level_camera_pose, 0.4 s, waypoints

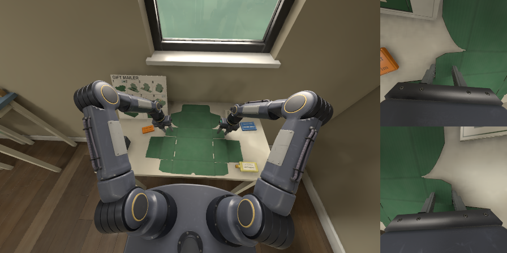R 212 725 473, -25 97 1, 97 25 -6, 41. L -148 725 493, 26 97 -2, 96 -26 -5, 41. Base. Head 3 54. Camera 750, 0 81 58, 100 0 0
R553681368475597501597525494041 L463681373526597498596474495041 B500500500 E500500

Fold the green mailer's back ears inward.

R544670368475597501597525495040 L472670372526597498596474494040
